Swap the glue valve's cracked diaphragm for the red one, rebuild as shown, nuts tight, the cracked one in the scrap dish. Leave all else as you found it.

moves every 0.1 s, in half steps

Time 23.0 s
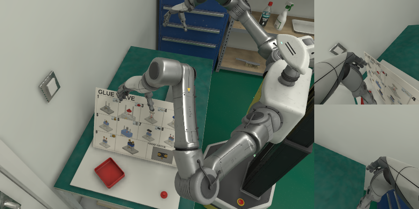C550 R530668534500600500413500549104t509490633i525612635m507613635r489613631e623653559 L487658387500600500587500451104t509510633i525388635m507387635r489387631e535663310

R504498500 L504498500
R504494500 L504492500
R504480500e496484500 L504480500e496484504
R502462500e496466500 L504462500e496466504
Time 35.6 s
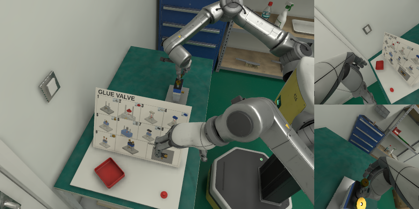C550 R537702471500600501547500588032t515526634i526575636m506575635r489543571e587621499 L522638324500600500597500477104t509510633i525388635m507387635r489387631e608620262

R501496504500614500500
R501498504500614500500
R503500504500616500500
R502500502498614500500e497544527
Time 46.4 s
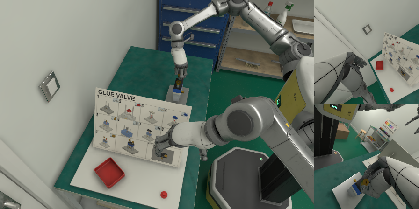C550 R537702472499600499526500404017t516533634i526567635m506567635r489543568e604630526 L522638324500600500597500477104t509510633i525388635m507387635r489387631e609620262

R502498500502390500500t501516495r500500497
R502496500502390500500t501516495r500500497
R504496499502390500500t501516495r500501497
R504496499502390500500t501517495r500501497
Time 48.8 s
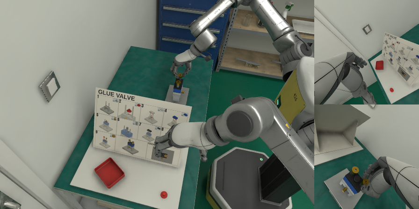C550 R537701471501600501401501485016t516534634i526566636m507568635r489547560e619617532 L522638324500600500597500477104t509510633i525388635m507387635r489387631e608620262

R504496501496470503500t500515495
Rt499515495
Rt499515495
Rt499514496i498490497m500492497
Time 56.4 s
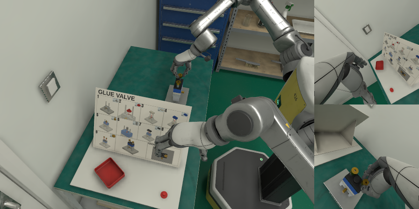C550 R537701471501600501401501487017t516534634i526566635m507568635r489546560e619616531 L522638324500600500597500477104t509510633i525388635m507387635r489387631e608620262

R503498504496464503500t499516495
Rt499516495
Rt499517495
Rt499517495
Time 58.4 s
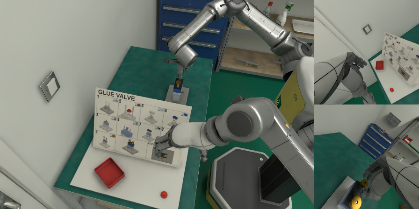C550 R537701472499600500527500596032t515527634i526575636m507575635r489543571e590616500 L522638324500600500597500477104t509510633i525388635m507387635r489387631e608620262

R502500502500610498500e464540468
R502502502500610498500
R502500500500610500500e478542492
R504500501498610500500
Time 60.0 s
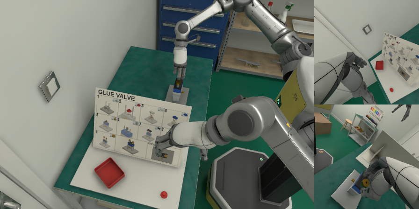C550 R537701472500600501483501401032t515527634i526575636m507575635r489543571e611625529 L522638324500600500597500477104t509510633i525388635m507387635r489387631e609620262

hold
hold
hold
hold
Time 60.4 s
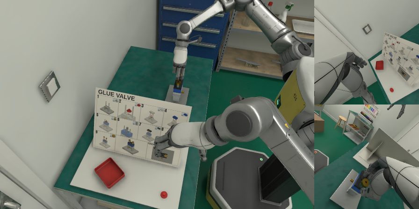C550 R537701472500600500480500402032t515527634i526575636m506575635r489543571e613624531 L522638324500600500597500477104t509510633i525388635m507387635r489387631e608620262

Ri500497500m500499500
Rt500503501i500493500m500495500
hold
Rt501504500i500493499m500495500
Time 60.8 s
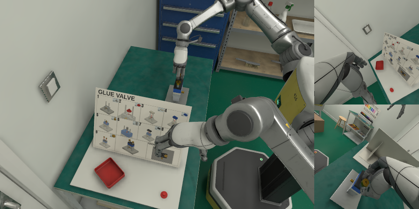C550 R537701472500600500480500402024t515529635i526569636m506571635r489543571e613624531 L522638324500600500597500477104t509510633i525388635m507387635r489387631e608620262

Rt501506500i500493500m500495500
R502498500500498500500i500498500m500495500
R502498502500494500500t501505500m500498500
R502500502500486500500t500505498i499495498m500498498
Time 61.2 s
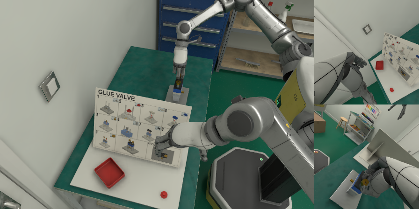C550 R537701472500600500483500401019t516532635i526567636m506568636r489543571e613624531 L522638324500600500597500477104t509510633i525388635m507387635r489387631e608620262

R502500502500474500500t501510496i498492497m500495497r500500497
R502498502500444500500t501512496i498491497m500494497
R502498502500414500500t501511497r500500497
R500498502500396500500t501511497m500494498r500500497e418528437
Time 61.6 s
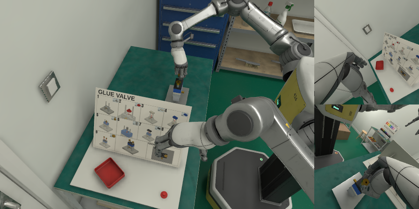C550 R537701472499600499528500404017t516534634i526566636m506568635r489543568e605629526 L522638324500600500597500477104t509510633i525388635m507387635r489387631e609620262

R500496500502392500500t501513497i499491498m500493498r500500497
R502496500502390500500t501514496i498490497m500492497r500500497
R502498500502390500500t501515496r500501497
R502498502502390500500t501516495r500501497
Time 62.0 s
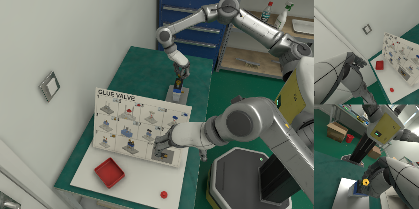C550 R537701472499600499587500451016t516533634i526565636m506567635r489544564e591632512 L522638324500600500597500477104t509510633i525388635m507387635r489387631e608620262

R502498502504390499500t501516495r500501497e452492421
R502498500504390501500t501516495r500501497
R502496500504390501500t501516495i499491497
R502496500502390500500t500516495r500501499
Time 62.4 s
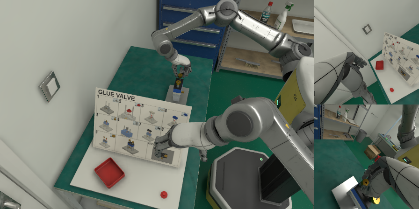C550 R536701472499600499596501527016t516533634i526565636m506567635r489545561e585629500 L522638324500600500597500477104t509510633i525388635m507387635r489387631e608620262

R504498499502390500500t500516495r500502499e498460464
R504496499502390502500t500516495
R504496499502390502500t500516495
R504496501502390502500t500516495
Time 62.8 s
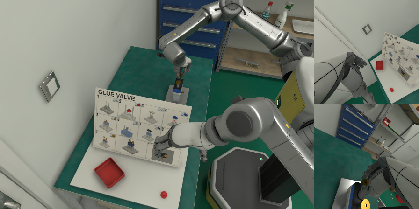C550 R536701472500600499550501587016t516533634i527565636m506567635r489547560e586620496 L522638324500600500597500477104t509510633i525388635m507387635r489387631e608620262

R504496501502390502500t500516495
R504496501502390502500t500516495e537458528
R504496501500392500500t500517495
R504496501500390500500t500516495
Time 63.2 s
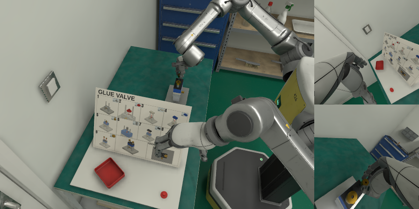C550 R536701471500600500475500597016t516533634i527565636m506567635r489547560e594612502 L522638324500600500597500477104t509510633i525388635m507387635r489387631e608620262

R504496501500390502500t500516495
R506496501500390502500t500516495e565490570
R506496501498390502500t500516495
R506498501498390500500t500516495
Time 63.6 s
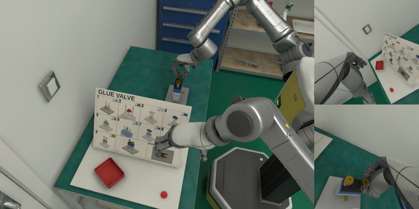C550 R537701471500600500414500551016t516534634i527565636m506567635r489547560e606610516 L522638324500600500597500477104t509510633i525388635m507387635r489387631e608620262

R507498503498390500500t500516495e571526581
R507498503498396500500t500516495
R508498501498404500500t500516495
R506496501496424503500t500515495
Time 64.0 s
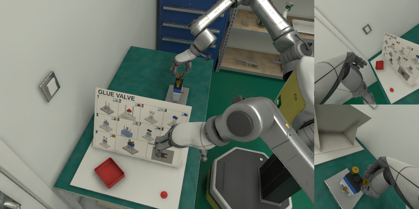C550 R537701471501600502401501483016t516535634i527565636m506568635r489547560e618616530 L522638324500600500597500477104t509510633i525388635m507387635r489387631e609620262

R505496503496458503500t500514496
R504496501496486503500t500514496
Rt499514496
Rt499515495
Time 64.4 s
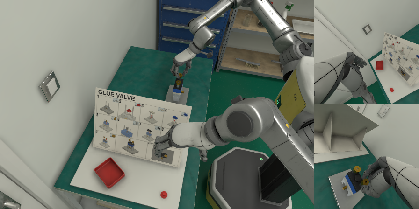C550 R537701471500600501404500472016t516534634i527565636m506568635r489547560e621620534 L522638324500600500597500477104t509510633i525388635m507387635r489387631e609620262

Rt500509497i498494498m500495498
R504498501498502500500t500501500i500499500m500499500
R504496501500508500500t500499500i500501500m500501500
R504496501500518500500
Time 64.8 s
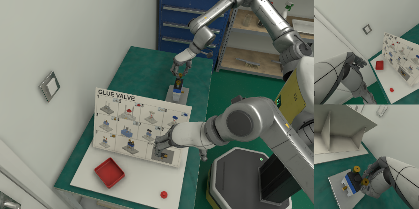C550 R537701472500600500403500476019t516533634i527567636m506570636r489547560e621619534 L522638324500600500597500477104t509510633i525388635m507387635r489387631e609620262

R504498501500534500500t500499500i500500499m500501500
R502500502500564500500t500499500i500500499
R502498502500588500500t499496500i499503500m500503500
R500498500500604500500t499494500i499508499m500506499r500498504
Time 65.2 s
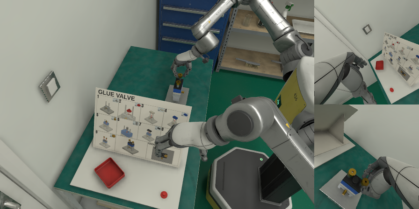C550 R537701472500600499403500524024t515531634i527570636m506572636r489547560e616614528 L522638324500600500597500477104t509510633i525388635m507387635r489387631e608620262

R500498500502608500500i499508499r500499505
R500498500504610499500i499505500m500502500r500499506e420484412
R502498500502610500500i499501500r500499506
R504498499502610500500i499498500r500499505
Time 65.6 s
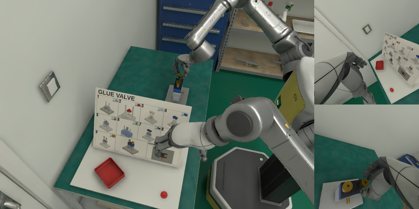C550 R537701472499600499448501585033t515527634i526576635m506575635r489545568e602611512 L522638324500600500597500477104t509510633i525388635m507387635r489387631e608620262

R504498499502610498500r500498504e432516424
R504500499502610498500
R502500500500610498500r500499502
R502502502500610498500r500500501
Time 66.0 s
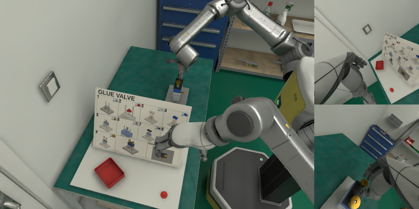C550 R537701472498600500523501597032t515527634i525575635m506575635r489543571e591615500 L522638324500600500597500477104t509510633i525388635m507387635r489387631e608620262

R502502502500610498500e462544468
R502500502500608498500e469538473
R502498500498610498500
R502500500498610498500
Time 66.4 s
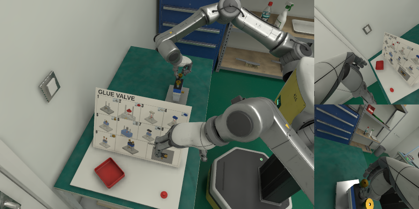C550 R537700471499600501585500552032t515527634i525575635m506575635r489543571e585623496 L522638324500600500597500477104t509510633i525388635m507387635r489387631e608620262

R502502502498610500500e494546521
R503500504496608501500
R503500504496610501500
R502500502496610501500
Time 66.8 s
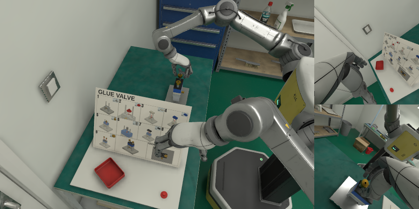C550 R537701472500600501597501478032t515527634i525575635m506575635r489543571e586630503 L522638324500600500597500477104t509510633i525388635m507387635r489387631e608620262

R502500502496610501500e535512563
R502498502496610501500
R502498502496610503500
R502498502496610503500
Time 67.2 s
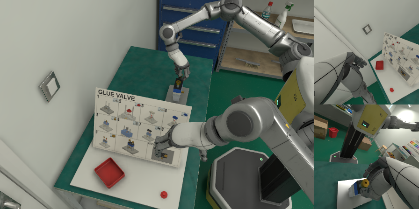C550 R537701472500600502554501416032t515527634i525575635m506575635r489543571e595630517 L522638324500600500597500477104t509510633i525388635m507387635r489387631e609620262

R502496502496610503500e577480570
R500496502496612503500
R500496502496602503500
R502496502494562503500
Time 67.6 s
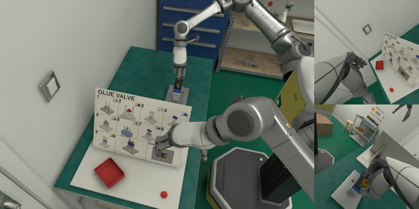C550 R537701472501600501484501401032t515527634i525575635m506575635r489543571e610625529 L522638324500600500597500477104t509510633i525388635m507387635r489387631e609620262

R502498502497524505500
hold
hold
hold
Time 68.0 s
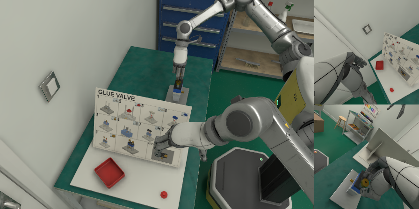C550 R537701472500600500480500402032t515527634i525575635m506575635r489543571e613624531 L522638324500600500597500477104t509510633i525388635m507387635r489387631e608620262

hold
R502498500
R500498500
hold
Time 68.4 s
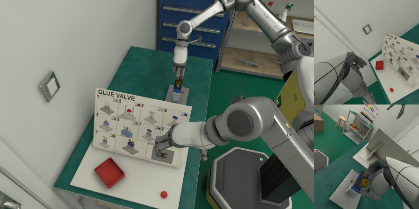C550 R536701472499600500480500402032t515527634i525575635m506575635r489543571e613624531 L522638324500600500597500477104t509510633i525388635m507387635r489387631e608620262

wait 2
Rt500501500m500498500
Rt501504500i500497500m500495500
hold
Ri500497501m500495500
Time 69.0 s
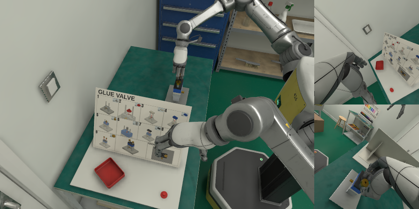C550 R536701472499600500480500402026t515530634i525573635m506571635r489543571e613624531 L522638324500600500597500477104t509510633i525388635m507387635r489387631e608620262

R502498500500498500500t500503501i500497501m500495500
R502498500500496500500t500503500i500496500m500495500
R502498500500492500500t500499500i500493500m500495500
R502500502500484500500i500494500m500497500
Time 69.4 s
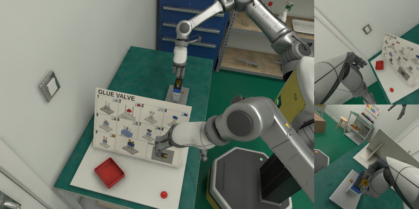C550 R536701472499600500483500401020t515530635i526568636m506566636r489543571e612624530 L522638324500600500597500477104t509510633i525388635m507387635r489387631e608620262

R502500502500468500500i500494500m500500499
R504500501500436500500t501505499i500497499m500497499
R502500502500408500500t501512498i499494498m500494498r500500498e426526448
R503500504502392500500t502518496i498492497m500491497r500500497
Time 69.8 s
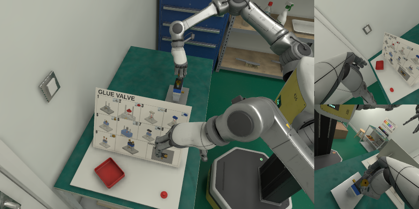C550 R537701471499600499524500403018t515532634i526566636m506565636r489543571e604629525 L522638324500600500597500477104t509510633i525388635m507387635r489387631e609620262

R502498502502390500500t501517495i498491496m500491496r500500497
R502498502502390500500t501515495m500490495r500500497
R502498502502390500500t501515495r500500497
R504498501504390499500t501515496r500500497e443500418
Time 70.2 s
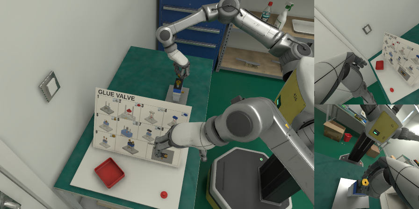C550 R537701472499600498585500448016t516533634i526566635m506565635r489544567e590632511 L522638324500600500597500477104t509510633i525388635m507387635r489387631e609620262

R502498502504390499500t501515495r500500497
R502498502504392499500t501515495m500491496r500501497
R502498502504390499500t501516496i498492498r500501497e480472445
R502496502504390501500t501516496r500501497
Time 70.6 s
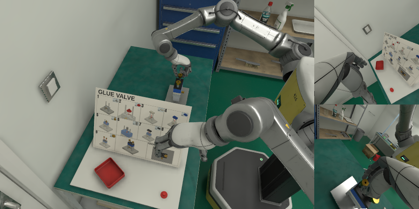C550 R537701472500600499597501523016t516532634i526565635m507565635r489544563e584628499 L522638324500600500597500477104t509510633i525388635m507387635r489387631e608620262

R502496502502390502500t501516496r500501498
R502498502502390502500t501516495r500501498
R502498502502390502500t501516495r500501499e517454493
R502498502502390502500t500516495r500501499
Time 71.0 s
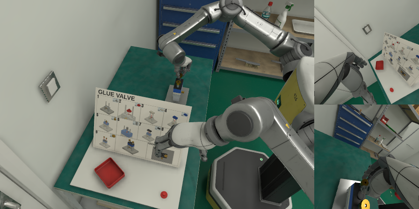C550 R537701472499600499553501585016t516533634i526566636m507565635r489546561e587619497 L522638324500600500597500477104t509510633i525388635m507387635r489387631e608620262

R502496502502390500500t500516495
R502498502500392500500t500516495
R502498500500390502500t500516495e546468543
R502496500500390502500t500516495i499492497
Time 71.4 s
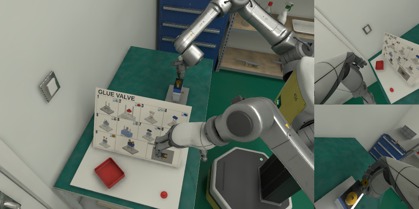C550 R537701472500600500478500598016t516533634i525566636m507565635r489546560e595611503 L522638324500600500597500477104t509510633i525388635m507387635r489387631e608620262

R502496500500390502500t500516495
R502498500500392500500t500516495
R504498499498392500500t500516495e568508580
R504498499498392500500t500516495
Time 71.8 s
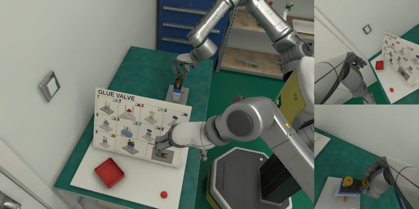C550 R536701472501600501416500554016t516533634i526565635m507565635r489546560e607610518 L522638324500600500597500477104t509510633i525388635m507387635r489387631e608620262

R504498499498394502500t500516495
R506498499498400500500t500515495
R506498499496408501500t500515496
R504498499496434501500t500514496m499489496
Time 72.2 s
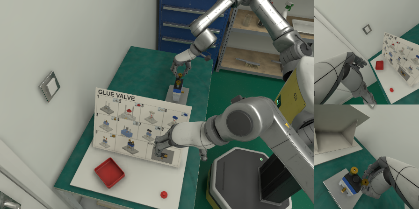C550 R537701472500600502401501485016t516534634i526566635m507566635r489546560e619617532 L522638324500600500597500477104t509510633i525388635m507387635r489387631e609620262

R504496499496468503500t499514496e513522518
R504498499t500515496
Rt500515496m500490496
Rt499514496i498492498
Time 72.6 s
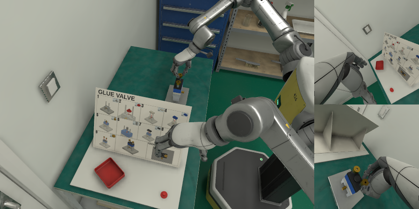C550 R537701472499600501404499471016t516533634i526566635m506565635r489546560e621620534 L522638324500600500597500477104t509510633i525388635m507387635r489387631e609620262

R504498499498502498500t500507498i499496499m500495498
R504498499498506498500t500500499i501500500m499500500
R502498500498512500500t500499500i500501500m500501500
R502498500498522500500
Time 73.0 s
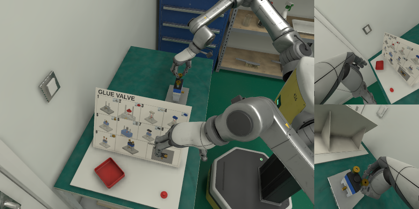C550 R537700472499600500403499475019t515532634i527567636m505566636r489546560e621619534 L522638324500600500597500477104t509510633i525388635m507387635r489387631e608620262

R504500499500544498500t500499500i499501500m500501500
R504500499500574498500t500499500i500502500m500501500
R502498500500596500500t499495500i500506499m500505499r500499501
R500496500502608500500t499495500i500508499m501508499r500498505
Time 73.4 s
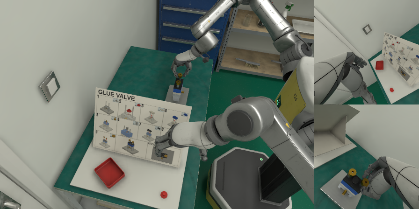C550 R537701471500600499402500520023t515530634i526570636m506569636r489546560e615613526 L522638324500600500597500477104t509510633i525388635m507387635r489387631e608620262

R500496500502612500500i499505500m501508499r500497507
R502498502502616500500t500499500m501504500r500498507
R502498502504616499500m501500500r500499506
R502500502504616497500r500500504e425512416
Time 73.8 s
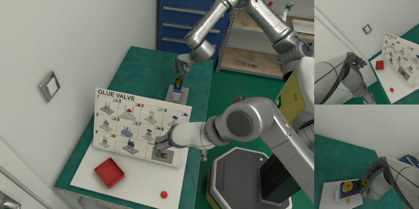C550 R537700472499600499447501585033t515526634i525575636m507576635r489543569e600611511 L522638324500600500597500477104t509510633i525388635m507387635r489387631e608620262

R502500500502616498500m500499500
R504500499502616498500
R504500499500616498500r500500501
R502500502500614498500e457546465
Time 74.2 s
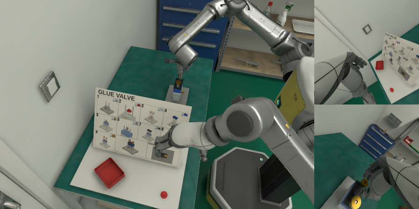C550 R537700471499600499526501597032t515527634i525575636m507575635r489543571e589617499 L522638324500600500597500477104t509510633i525388635m507387635r489387631e608620262

R502500502500614498500e466538469
R502500502500616498500
R502500502500616500500
R502500502498616500500
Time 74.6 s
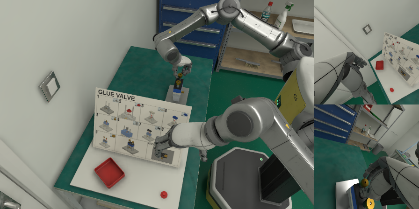C550 R536700471499600500588500548032t515527634i525575636m507575635r489543571e584625497 L522638324500600500597500477104t509510633i525388635m507387635r489387631e608620262

R502500502498614500500e501542532
R505500503498614500500
R505500503498614500500
R503498504496616501500e536514567
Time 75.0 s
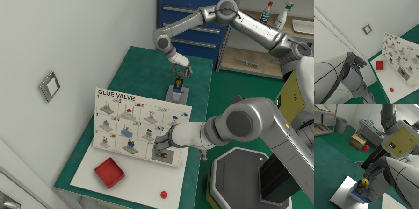C550 R537701471499600502595501469032t515527634i525575636m507575635r489543571e587631506 L522638324500600500597500477104t509510633i525388635m507387635r489387631e609620262

R502498502496600501500
R502498502496558501500
R502498502496520501500
hold
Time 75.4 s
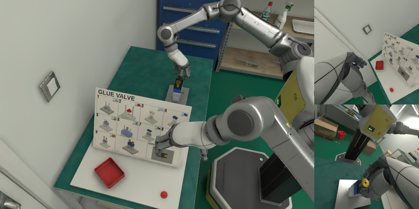C550 R537701472500600501572501430032t515527634i525575636m507575635r489543571e593631514 L522638324500600500597500477104t509510633i525388635m507387635r489387631e609620262

hold
hold
hold
hold
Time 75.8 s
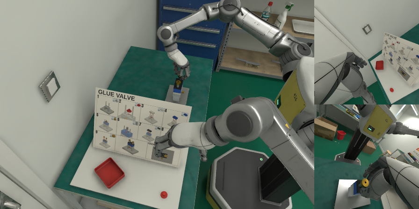C550 R536701472500600500572500430032t515527634i525575636m507575635r489543571e593631515 L522638324500600500597500477104t509510633i525388635m507387635r489387631e609620262

hold
Ri500498500
Rt501503500i500495500m500496500
Rt501504500i500494500
Ri500494500m500496500
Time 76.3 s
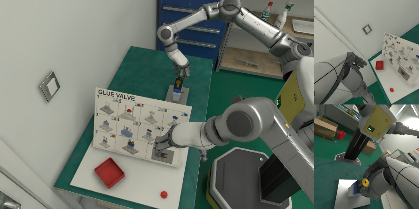C550 R536701472500600500572500430026t515529634i525571636m507572635r489543571e593631515 L522638324500600500597500477104t509510633i525388635m507387635r489387631e609620262

R504498501500498500500t500503501i500494500m500496501
Rt500503501i500494500m500496501
R502498502500496500500t500501500i500499500m500495500
R502500502500486500500t500499499m500494499
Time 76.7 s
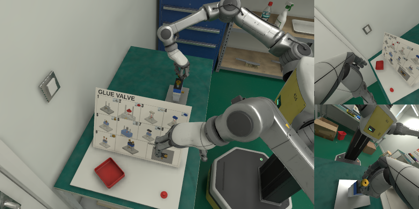C550 R537701472500600500573500431020t515531635i526567636m507568636r489543571e593631514 L522638324500600500597500477104t509510633i525388635m507387635r489387631e609620262

R502500502500472500500m500494499
R502500502500442500500t501507499i500494499m500498499
R503500504500412502500t501513498i499492498m500496498r500500497
R502500502502392502500t502518496i498489497m500493497e462490431
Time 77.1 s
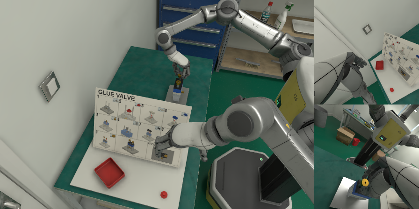C550 R537701472499600499593500464018t516532634i526567636m507566635r489543571e588632508 L522638324500600500597500477104t509510633i525388635m507387635r489387631e609620262

R504498501502386500500t502518495i498489496m500492496r500500497
R504498501504386499500t501517495r500500497
R505500503502386500500t501517494r500500497e491464457
R504498501502386500500t501517495m499493497r500500497
